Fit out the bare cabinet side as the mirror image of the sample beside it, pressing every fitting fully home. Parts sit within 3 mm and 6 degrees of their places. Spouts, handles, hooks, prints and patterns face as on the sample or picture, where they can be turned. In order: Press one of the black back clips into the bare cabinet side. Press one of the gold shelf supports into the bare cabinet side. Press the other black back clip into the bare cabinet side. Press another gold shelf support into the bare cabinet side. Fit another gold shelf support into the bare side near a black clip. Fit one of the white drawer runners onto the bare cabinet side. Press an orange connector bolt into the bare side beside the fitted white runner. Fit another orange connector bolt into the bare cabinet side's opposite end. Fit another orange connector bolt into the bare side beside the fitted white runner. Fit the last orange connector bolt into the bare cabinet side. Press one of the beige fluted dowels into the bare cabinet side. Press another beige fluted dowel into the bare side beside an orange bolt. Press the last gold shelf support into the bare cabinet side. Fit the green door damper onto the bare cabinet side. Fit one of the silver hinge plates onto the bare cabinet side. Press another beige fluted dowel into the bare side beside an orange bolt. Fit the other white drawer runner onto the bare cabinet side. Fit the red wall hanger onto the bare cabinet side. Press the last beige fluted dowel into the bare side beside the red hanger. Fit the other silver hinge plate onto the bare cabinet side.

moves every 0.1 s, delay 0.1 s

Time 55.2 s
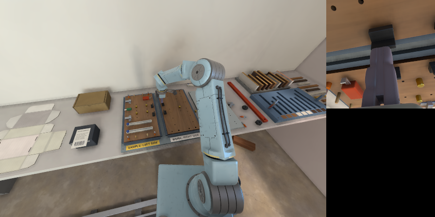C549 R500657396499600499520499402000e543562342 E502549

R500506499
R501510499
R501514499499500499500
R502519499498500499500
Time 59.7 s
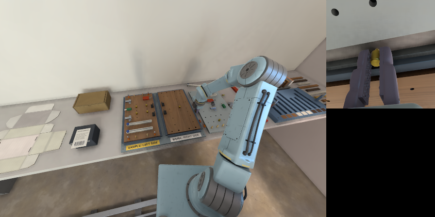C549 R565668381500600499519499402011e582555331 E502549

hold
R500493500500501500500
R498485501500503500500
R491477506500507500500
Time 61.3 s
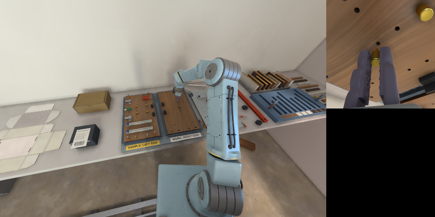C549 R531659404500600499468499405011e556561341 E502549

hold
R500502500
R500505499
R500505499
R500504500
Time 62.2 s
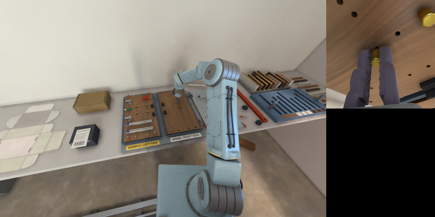C549 R531662403500600499468499405011e556562342 E502549

R500508500
R500511499
hold
hold
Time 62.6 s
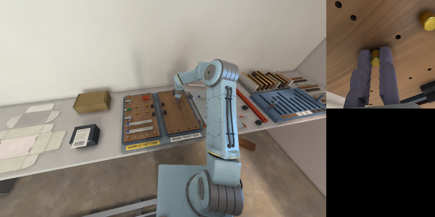C549 R531663403500600499468499405011e556563343 E502549

hold
R500503500
R500501500500500500510
R500500500500500500506
hold
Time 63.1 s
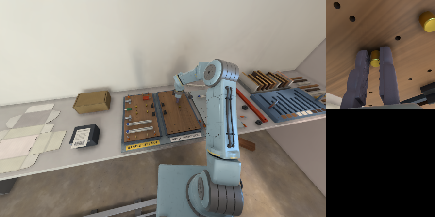C549 R531663403500600499468499405017e556563343 E502549

hold
R500499501
R499495501
R498492500
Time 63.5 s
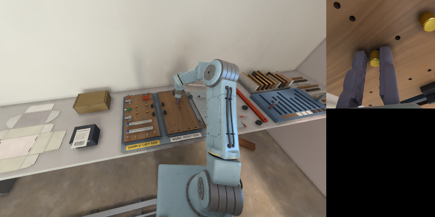C549 R531663403500600499468499405017e556563343 E502549

R497490500
R498491501500500500483
R500495505
R502499508
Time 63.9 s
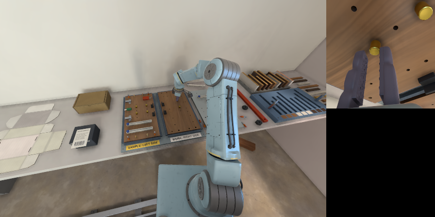C549 R530659404500600499468499405007e556561342 E502549

R502503506
R501506502
R501510500
R501516499499500500500
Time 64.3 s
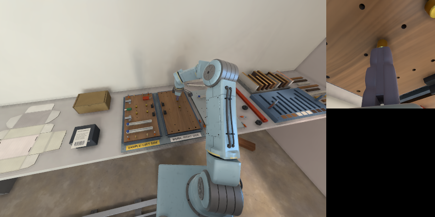C549 R531660406500600499468499405000e556563343 E502549

R501520499
R502523498498500500500
R502524498
hold
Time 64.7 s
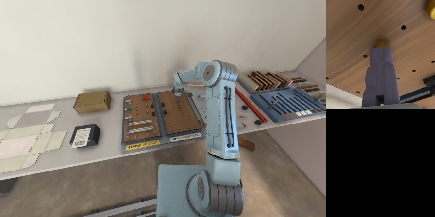C549 R530661406499600499468499405000e556564345 E502549

hold
R501515499499500500500
R501505500499501500507
R505492501500506500500
R513478502501512500540
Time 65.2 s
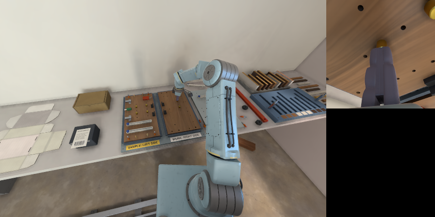C550 R531659405499600498464498407002e556562342 E502549

R528473504500521500540
R543479508500529500540
R552487510500532500540e521497495
R553490508500532500530
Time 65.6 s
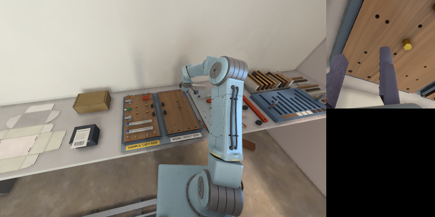C549 R551650409499600499427499432063e562558339 E502549

R554494509500532500500
R553496509500531500500
R554498509500532499500
R554499509500532499500
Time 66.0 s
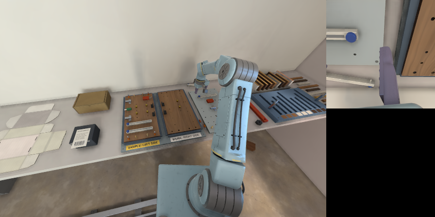C549 R574648413500600499403499474072e570561339 E502549

R555499509500532500500
R554500509500531500500
R550501509500529500500
R543502508500526500500
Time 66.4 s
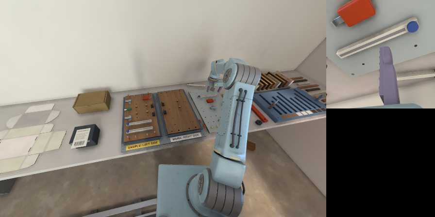C549 R595648417499600499401499515072e577568342 E502549

R532502505500518500500
R521502503500510499500
R510501502
R503500501500501500500
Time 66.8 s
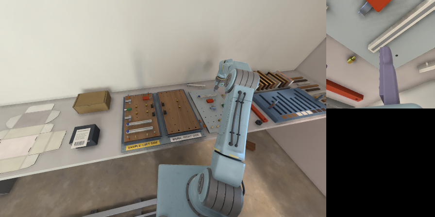C549 R604649418500600499405500533072e581573344 E502549

hold
hold
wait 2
R500497500501498500467
R503493501502496500500
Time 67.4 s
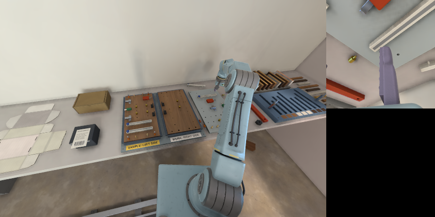C549 R605648418500600499405500533072e581573343 E502549

R514491505507491501500
R526492509512485502500
R538502511517479501500
R542515513520475500500
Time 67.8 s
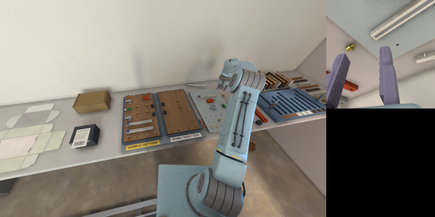C549 R612645421497599512401495515039e590572339 E502549

R537528513520476498500
R528534510519479497500
R515530506513486498500
R508522503507493499500
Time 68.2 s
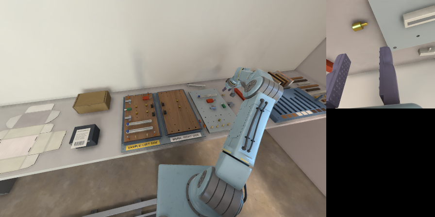C549 R626657426491593537402498481039e605581335 E502549

R502513502504497499500
hold
R500500499
hold
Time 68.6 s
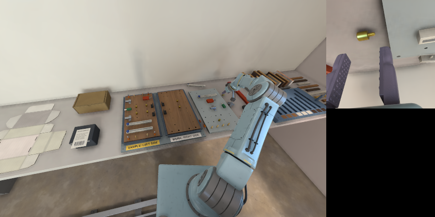C549 R627662426490591541403500477039e607582334 E502549

R501501501500500500492
R501506505
R501513508
R501517508500501501500
